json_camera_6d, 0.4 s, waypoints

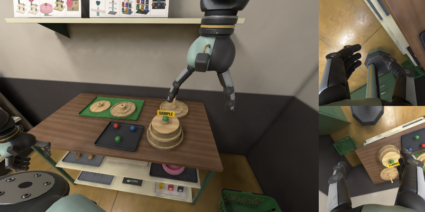R 106 -18 306, 0 80 59, -91 -25 33, 126, tips 0 -75 145, 23 74 147, 0 74 147, -23 74 147. L -524 223 487, -1 80 60, 81 -35 47, 51, tips 0 35 145, 23 -34 147, 0 -34 147, -23 -34 147. Base. Camera 607, 0 -80 -59
{"right": {"position": [0.106, -0.018, 0.306], "rotation": [-0.414, 0.541, -0.732, -0.910, -0.246, 0.334], "gripper": 0.126, "thumb": [0.000, -0.075, 0.145], "index": [0.023, 0.074, 0.147], "middle": [0.000, 0.074, 0.147], "ring": [-0.023, 0.074, 0.147]}, "left": {"position": [-0.524, 0.223, 0.487], "rotation": [-0.582, -0.496, 0.644, 0.813, -0.346, 0.468], "gripper": 0.051, "thumb": [0.000, 0.035, 0.145], "index": [0.023, -0.034, 0.147], "middle": [0.000, -0.034, 0.147], "ring": [-0.023, -0.034, 0.147]}, "base": [0.000, 0.000, 0.000]}

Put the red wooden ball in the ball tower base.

{"right": {"position": [0.108, -0.019, 0.309], "rotation": [-0.414, 0.539, -0.733, -0.910, -0.247, 0.333], "gripper": 0.126, "thumb": [0.000, -0.075, 0.145], "index": [0.023, 0.074, 0.147], "middle": [0.000, 0.074, 0.147], "ring": [-0.023, 0.074, 0.147]}, "left": {"position": [-0.522, 0.222, 0.490], "rotation": [-0.582, -0.494, 0.646, 0.813, -0.343, 0.470], "gripper": 0.051, "thumb": [0.000, 0.034, 0.145], "index": [0.023, -0.034, 0.146], "middle": [0.000, -0.034, 0.146], "ring": [-0.023, -0.034, 0.146]}, "base": [0.059, 0.023, -0.209]}
